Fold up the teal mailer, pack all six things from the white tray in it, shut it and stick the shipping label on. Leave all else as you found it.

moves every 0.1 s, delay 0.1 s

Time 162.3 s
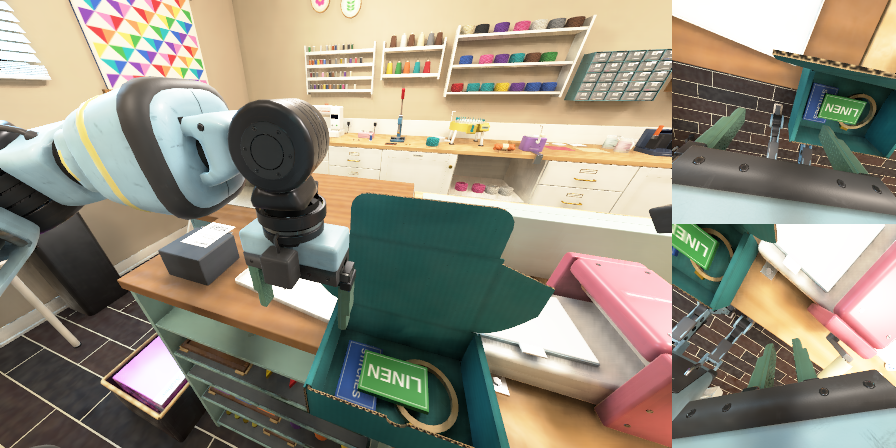C529 R574555269500600500585500553024e627523219 L484563302501600500594499466103e410518308 E518530

L452502536504502499500e454515483
L465502548507503498500e469515488
L481504558509503497500e486511495
L496505564510502497500e499508502
L506506565510502497500e510507508
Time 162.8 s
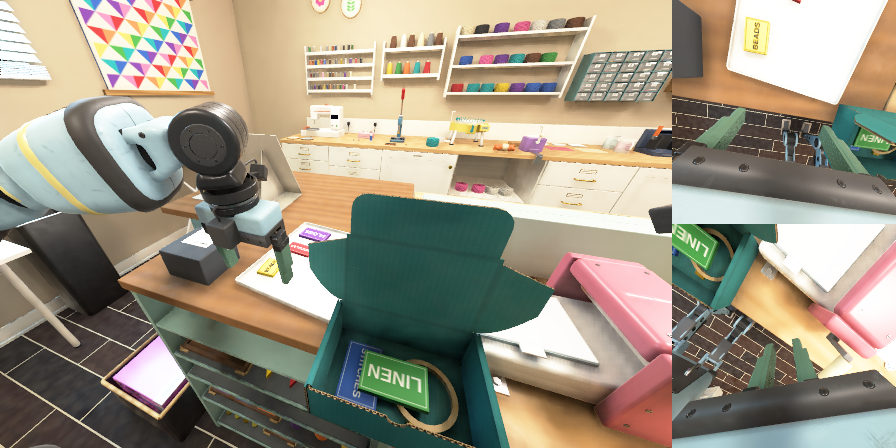C529 R574556269500600500585500553024e627523219 L465564327505599511593499462103e389525301 E518530

L511509565509503497500e518506512
L514511564508502497500e521506513
L516512563507502498500e529506516
L518512562506502498500e534507517
L519513561505502498500e537508516
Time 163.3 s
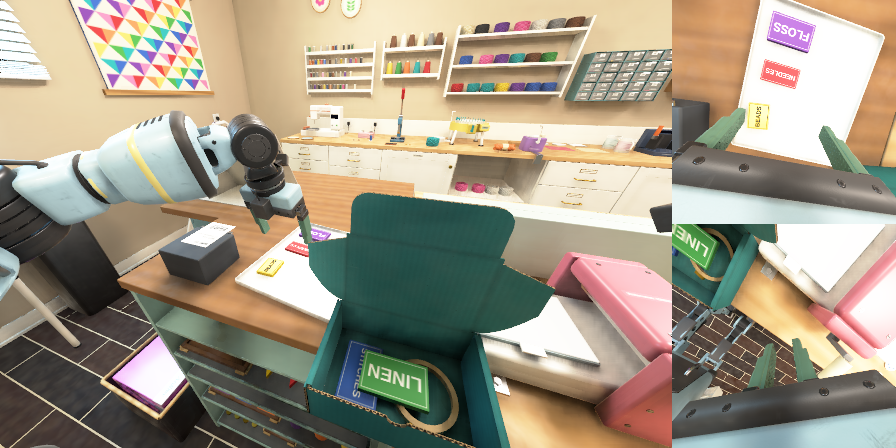C529 R574555269500600500585500553024e627523219 L472569360511597523591500458103e398528307 E518530

L519513559505502498500e541507515
L518513556505501498500
L515510545505501498500
L512508533
L507504519
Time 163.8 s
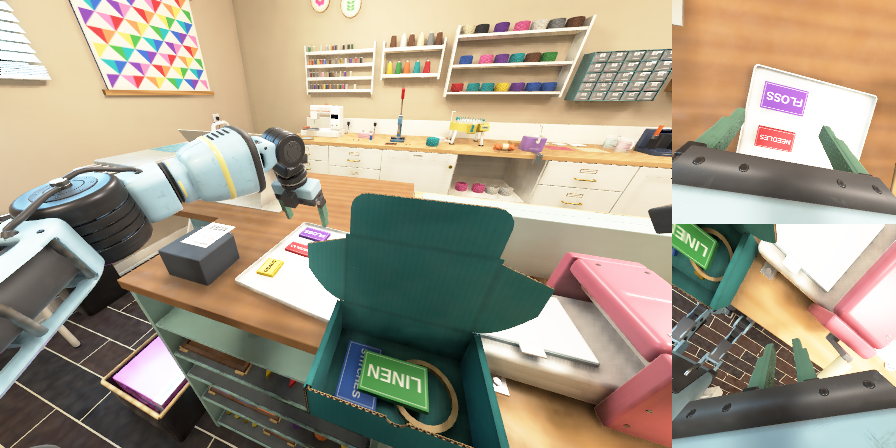C529 R574556269500600500585500553024e627523219 L480575388515595529590500456103e419533314 E518530

L504502507502500500500
hold
hold
hold
hold
hold
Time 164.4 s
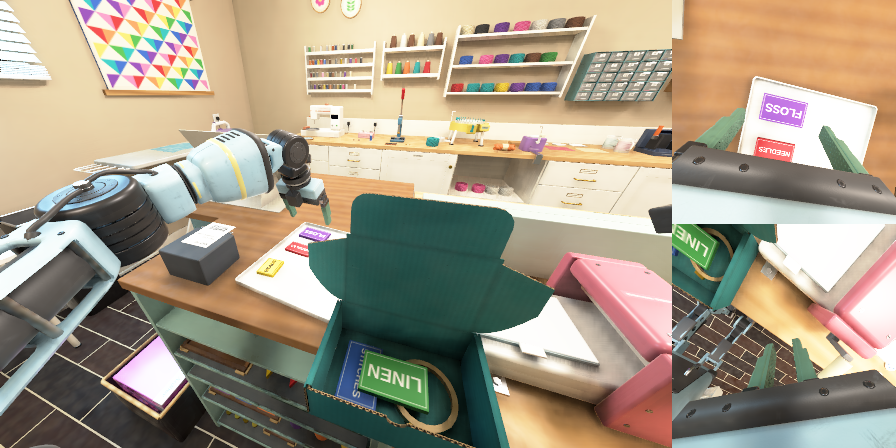C529 R574556269500600500585500553024e627523219 L481576391515594531590501456103e424534315 E518530

L502500501
hold
hold
hold
L501510503500501499494
L503520505
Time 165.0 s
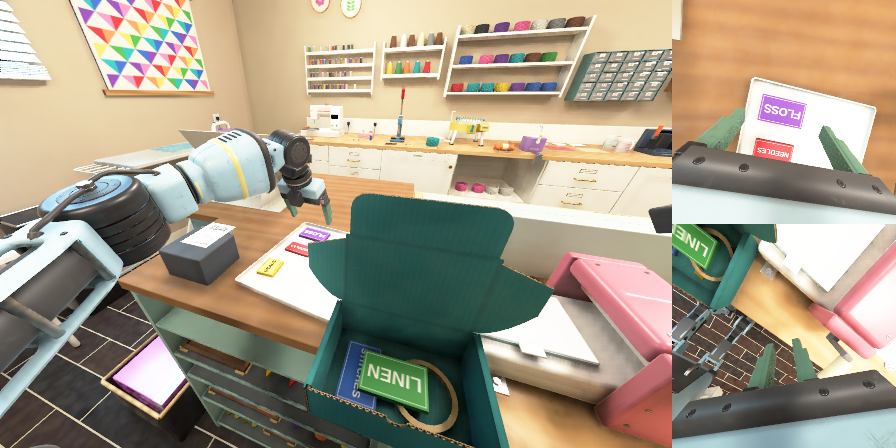C529 R574556269500600500585500553024e627523219 L482576391515594531590501455103e425534315 E518530

L504527506
L504527505
L502524503
L501517501e501505501
L500509500
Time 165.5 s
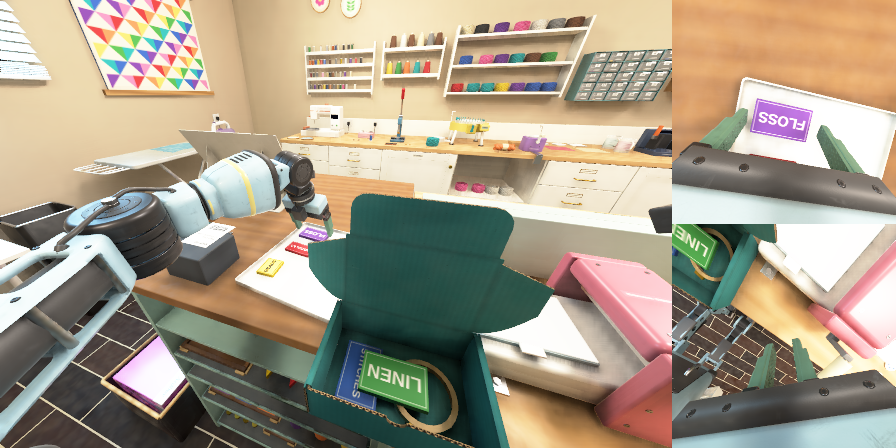C529 R574556269500600500585500553024e627523219 L483588393516594530589500455097e427540316 E518530

hold
hold
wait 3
L499499500
hold
hold
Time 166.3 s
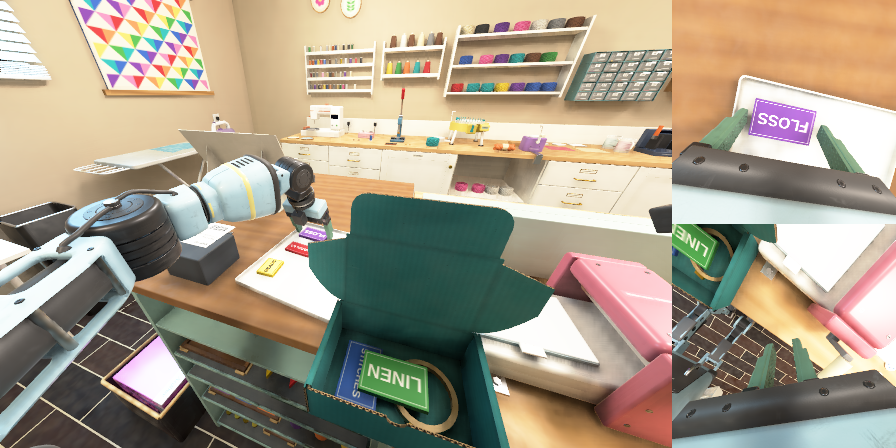C529 R574555269500600500585500553024e627523219 L483590393516594531589500455097e427541316 E518530

hold
L500500500500500501460
L500500500500500501460
L500500500500500500460
L500501500500500500490
L500501500500500500490
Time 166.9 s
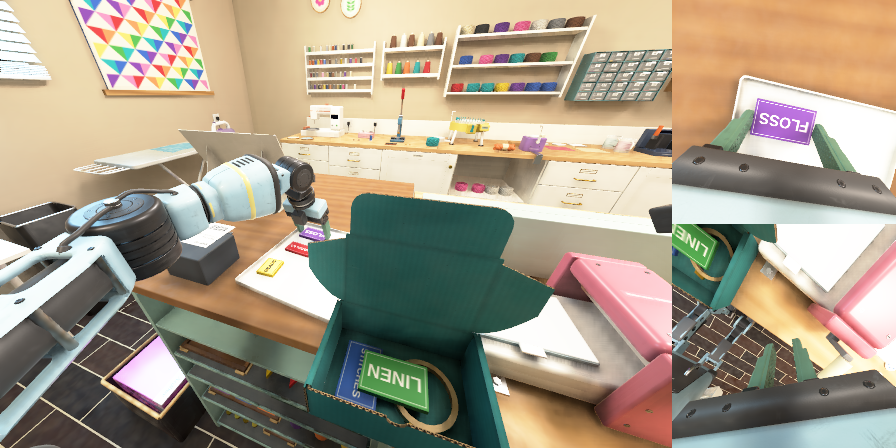C529 R574555269500600500585500553024e627523219 L483590393515594531589500455082e427540316 E518530

L500501500500500500490
L500493499500500500490
L500481499
L498467492
L494459480
L489463467500499500500e464480492
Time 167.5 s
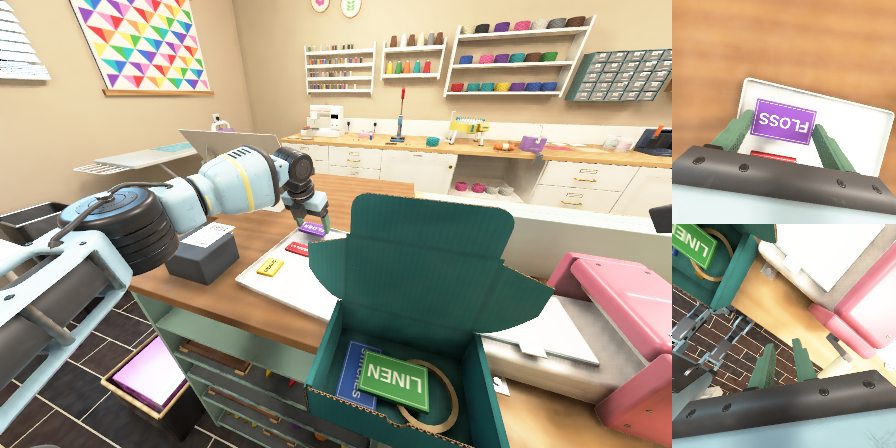C529 R574555269500600500585500553024e627523219 L483583392515594531589500455082e425537315 E518530

L486476457e456486489
L484487451499499500500e455490487
L483491446499498500500e456495485
L482490442499498500500e459494483
L481491440498498500500e461495481
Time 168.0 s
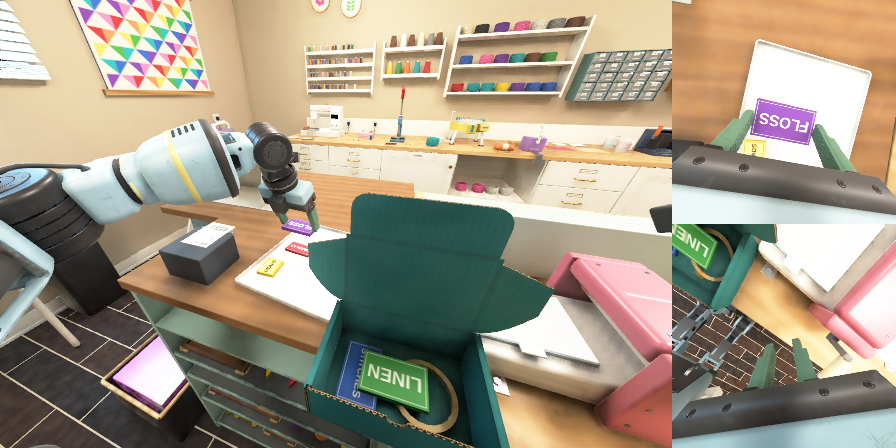C529 R574555269500600500585500553024e627523219 L475570369515594532590500457082e403530309 E518530

L482490440499498500500
L484492439499498501500
L487495438499497501500
L490496438499497500500e480495484
L495498438499497500500
